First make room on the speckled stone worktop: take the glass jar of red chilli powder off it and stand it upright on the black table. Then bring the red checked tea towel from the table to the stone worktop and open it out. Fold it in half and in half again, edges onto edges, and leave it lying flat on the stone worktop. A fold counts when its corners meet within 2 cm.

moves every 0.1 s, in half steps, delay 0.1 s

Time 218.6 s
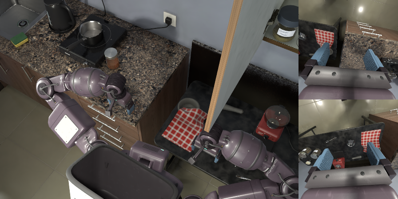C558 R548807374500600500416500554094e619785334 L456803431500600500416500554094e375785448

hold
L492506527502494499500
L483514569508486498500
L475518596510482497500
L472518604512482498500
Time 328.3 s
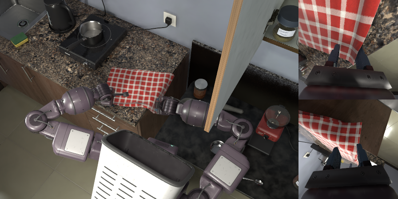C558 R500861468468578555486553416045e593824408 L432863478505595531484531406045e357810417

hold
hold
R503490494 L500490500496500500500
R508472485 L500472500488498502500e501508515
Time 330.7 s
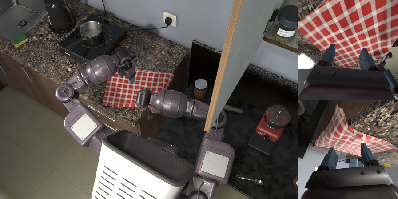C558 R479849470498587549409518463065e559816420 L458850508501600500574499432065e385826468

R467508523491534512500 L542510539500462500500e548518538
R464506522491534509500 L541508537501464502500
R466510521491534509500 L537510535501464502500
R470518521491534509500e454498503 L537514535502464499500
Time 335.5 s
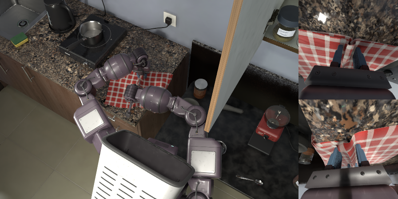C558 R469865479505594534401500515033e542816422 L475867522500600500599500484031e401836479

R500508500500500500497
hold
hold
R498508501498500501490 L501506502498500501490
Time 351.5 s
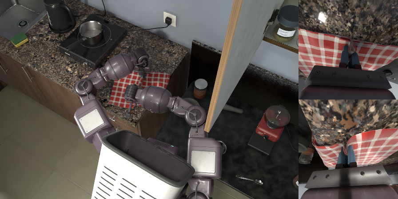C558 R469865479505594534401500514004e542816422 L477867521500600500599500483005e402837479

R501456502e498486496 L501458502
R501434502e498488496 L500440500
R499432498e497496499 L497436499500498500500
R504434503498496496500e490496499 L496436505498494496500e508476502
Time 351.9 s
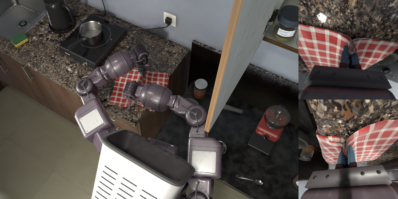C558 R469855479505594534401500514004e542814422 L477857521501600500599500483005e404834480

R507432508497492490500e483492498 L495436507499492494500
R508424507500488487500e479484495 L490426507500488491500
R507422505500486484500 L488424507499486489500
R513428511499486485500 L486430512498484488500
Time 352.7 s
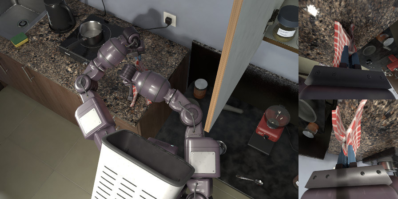C558 R474825483515592535402519492004e534802417 L471828526515599501599485507005e404825478

R521466530501466486500 L473466522502466487500
R518472529503466485500 L471472518502466487500
R518478529506466485500 L470478516503466489500
R518488533506466485500e506508503 L470488516503466489500
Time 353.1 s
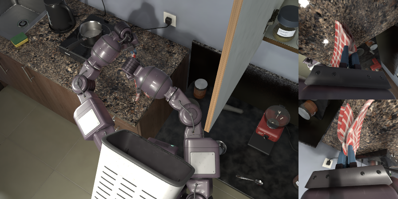C558 R478818489515590541410529468004e533800416 L465820530524597508592475530005e400823476

R520494537507466487500e508522511 L474496514505466488500
R517498539507466487500 L473498513506466490500
R516498537507466487500 L472498511506466490500
R514498538508466489500e508514507 L473498508506466490500
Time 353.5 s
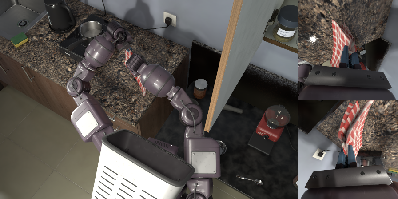C558 R482816497512587548424540448004e535804418 L459819533528594518579467552005e393823472

R513498541509466488500e507522510 L473500508509466491500
R512500543510466490500 L477502508510466493500e469494476
R511500544510466490500 L477498508509466491500
R509494541513466491500 L475494504509466491500
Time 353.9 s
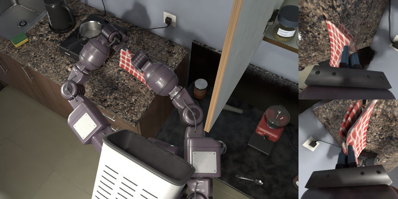C558 R485816507506582556443549434004e535807419 L454819535528591531561458567005e386822467

R507500537511468492500 L475502504508470493500
R509504529506480494500 L488504507504482495500
L496500502
L499496498500498500500
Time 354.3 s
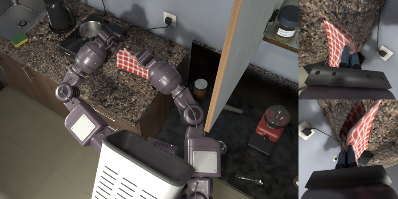C558 R486816513499579562458556428004e536808420 L450819536526588540546453575005e383821465

hold
hold
hold
hold
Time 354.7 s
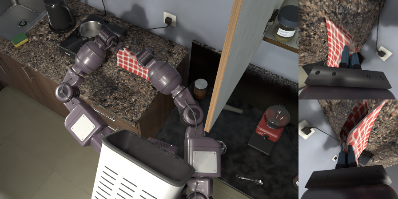C558 R486816513499579562458556428004e536808420 L449819536525588540546453576005e383822465

L499498498
R499500498
hold
R500500500500498500500
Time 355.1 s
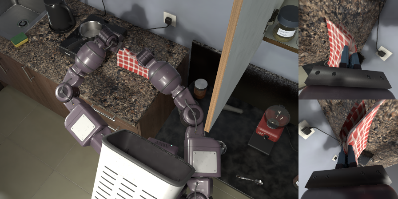C558 R486816513499579562458556428004e536808420 L449819536525588540546453575005e383821465

hold
hold
hold
hold
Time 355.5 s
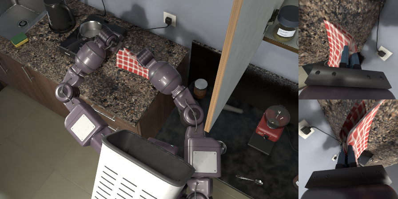C558 R486816513499579562459556428004e536808420 L449819536525588540546453575005e383821465

hold
hold
hold
hold
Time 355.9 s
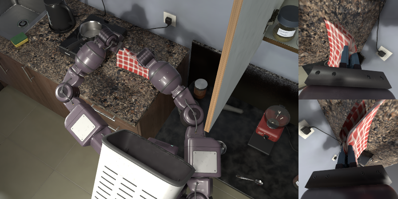C558 R486816513499579562459556428004e536808420 L449819536525588540546453575005e383821465

hold
hold
hold
hold
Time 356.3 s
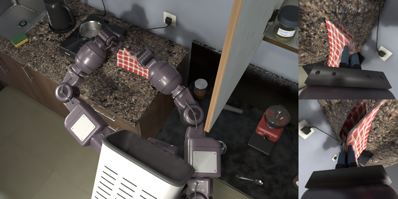C558 R486816513499579562459556428004e536808420 L449819536525588540546453575005e383821465

hold
hold
hold
hold
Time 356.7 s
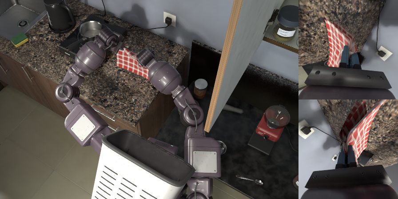C558 R486816513499579562459556428004e536808420 L449819536525588540546453575005e383821465

hold
hold
hold
hold
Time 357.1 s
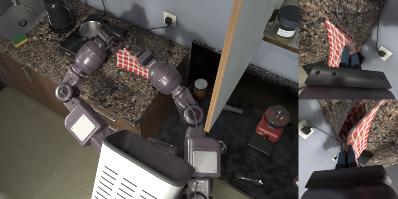C558 R486816513499579562459556428004e536808420 L449819536525588540546453575005e383821465

hold
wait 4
R507512510506500494500 L507510510507500496500
R513526520513500491500e516510505 L514518522513500491500
R517532527516500491500e521512505 L517524527515500490500
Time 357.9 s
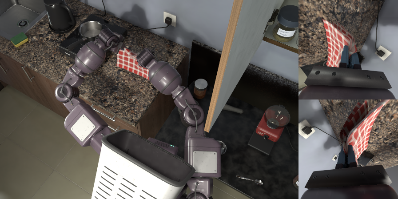C558 R487818515501576565461561431003e538810420 L451821538528585544544448573005e382822464

R518530524516500491500 L513522525516500491500
R511526512512500493500 L508520514514500492500
R503528501508500493500 L501522502509500495500
R494526489505500497500 L493524488504500495500
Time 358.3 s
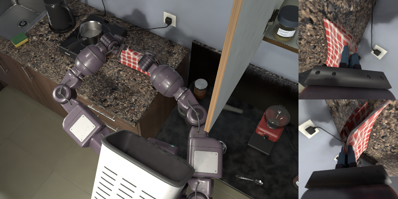C558 R490825518505569572464568437003e542813421 L453826541532579552541439568005e379821461

R485522476502500499500 L485522476
R479516466 L476516465498500501500
R475514459498500501500 L474514460
R474514457496500502500 L473514458496500502500
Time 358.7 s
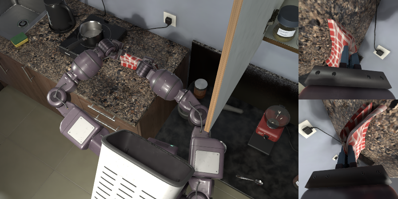C558 R485829511505569572464569437003e546814421 L448830535533579552541439568005e373818453

R474512457496500502500e506516506 L474512457496500502500
R472510456496500502500 L472512456496500502500
R473514458496500502500 L473512458496500502500
R473512458496500502500 L473512458496500502500
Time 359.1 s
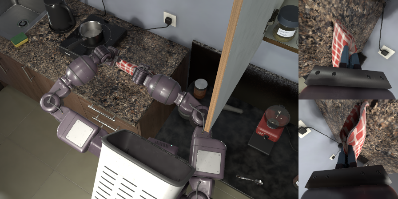C558 R480831502504571571463567436003e547816422 L443832525531581550542441569005e367815443

R472516456496500502500 L473516458496500502500
R474524460495498503500 L474524460495500503500
R476530461491498505500 L476530461495500503500
R477534462491500505500 L476534461495500503500e482496458
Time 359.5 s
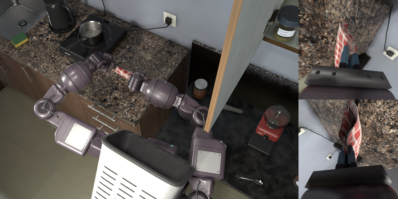C558 R474836493502574568461563433003e548818423 L437837516530583547543444571005e362812433

R474534462491500505500e496510502 L474536462495500503500e482498459
R475536463491500505500e497498499 L475536463496500502500e485496460
R477536462491500505500e499490498 L478536464495500503500e486494462
R480536463491500505500e497496499 L478536464495500503500e490496465
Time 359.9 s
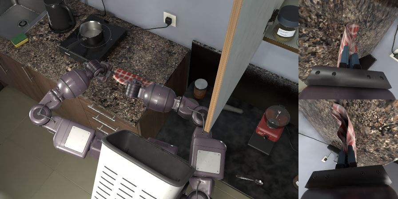C558 R469844485500577563459558429003e547819423 L432845508528585545544447573005e359811425

R479538466491500505500e497496499 L477538467493500504500
R480538468491500505500e499494498 L478538469493500504500
R480536468491500505500e496498500 L481538469492500507500
R481538469489500506500e496498500 L481540469492500507500
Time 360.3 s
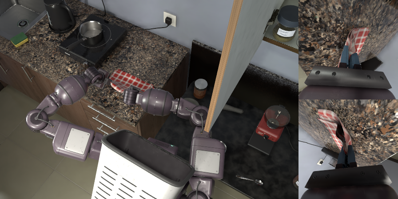C558 R464852477497581558457552426003e547818423 L427853501525588540545452575005e357810418

R482540471489500506500e495492498 L481540469491500505500
R481538469491500505500e493496499 L481540469491500505500
R482536471491498505500e496502500 L482536471493500504500
R489524483e497498499 L489524483495502503500
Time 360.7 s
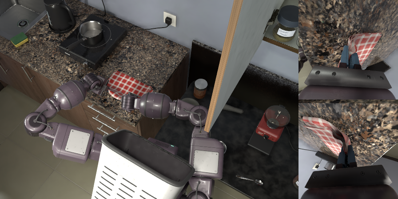C558 R460860471493585553455545423003e545817423 L423862495522591535547458578005e356809413

hold
L500500500
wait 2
L500500500
hold
R501502502 L500502500
hold
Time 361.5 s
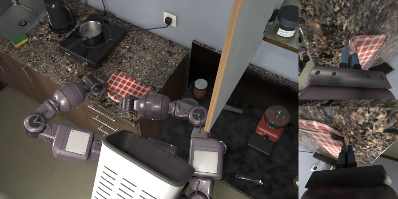C558 R460861470493585552455544422003e545817422 L423863494522591534548459578005e356809413

hold
hold
R500500500500502500536
hold
hold
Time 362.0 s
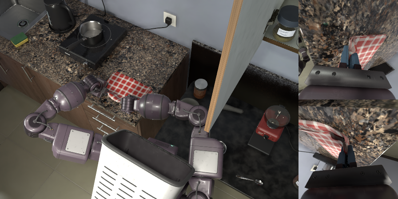C558 R460862471493585552455544422003e545817422 L423863494522591534548460578005e356809413

hold
hold
hold
hold
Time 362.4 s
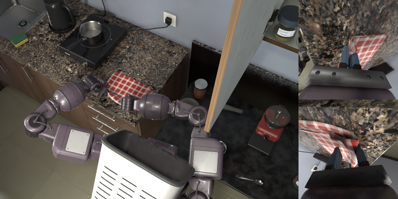C558 R460862471493585552455544422039e545817423 L423863494522591534548459578005e356809413

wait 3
R501496497
R501484493e507506501
R501470486e509502500
R503462480e509502500
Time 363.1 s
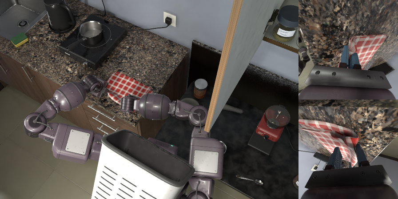C558 R460858469493585552455544422039e546818423 L423863494522591534548460578005e356809413

R505458479498500501500e512506500
R510464485494500506500e518522504
R516472496490500510500e523522504
R522482506484500516500
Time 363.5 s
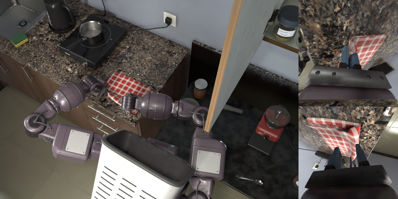C558 R462851466490587549453539421039e549821423 L423863494522591534548460578005e356809413

R525488512477502521500
R526492515474502523500
R527494517472502524500
R528492519474502523500
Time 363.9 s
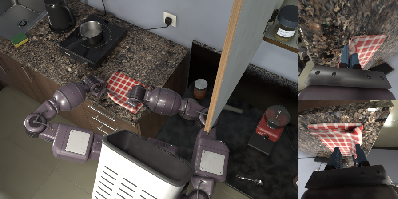C558 R468849469475591532448515416039e556827423 L423863494522591534548459578005e356810413

R527492517476502522500
R516496509485500515500
hold
hold
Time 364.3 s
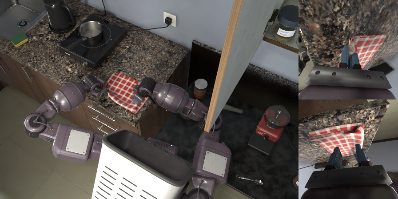C558 R471848471465591522446500416039e560832423 L423863494522591534548460578005e356810413

hold
R504500498500502500500 L500500500500498500537
R517494486501504502500
R533488473502506504500 L500500500500500500500
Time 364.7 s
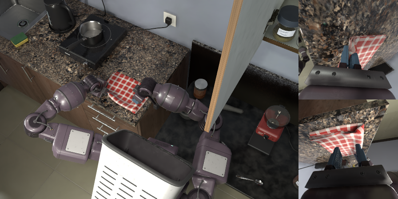C558 R473847470465591523445500416039e562832423 L423863494522591534547459578007e356809413

R541484466503508505500e553494485
R541484466505508504500
R539484467505508504500
R541484466503508505500 L500496500498500501500
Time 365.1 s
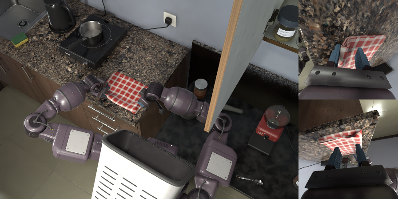C558 R481844463464589528440501420039e573831419 L423863494522591534547459578042e356809413

R541484466503506505500 L499478498490502507500
R541484466502506504500 L497460495483506514500
R541486466502508504500 L498454492477508517500
R541484466503508505500 L503456494476510518518
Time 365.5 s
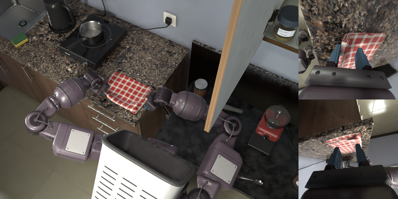C558 R490840455462587532436500423039e583832415 L422856493515596523553472580042e358808417

R541486466503508505500 L517468498483518514500
R537486468504506503500e540494474 L530480502490528510500e511512549
R522492481503504501500e523490483 L539488504495534507500
R506496494 L542492507495536507500
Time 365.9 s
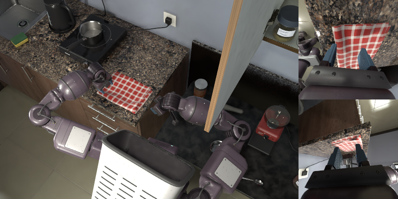C558 R498837449462585536432501426039e591831410 L428851493510599512569485570060e361809427

L544496506495536507500
L547496506495536507500
L544494506497536506500
L544496506497538506500
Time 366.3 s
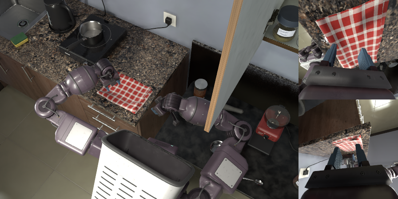C558 R498837449462585536432501427039e591831410 L438850494507600506587491549060e365812439

L546496505495538507500
L547496506496536509500
L547498506497536506500
L549502503497536506500
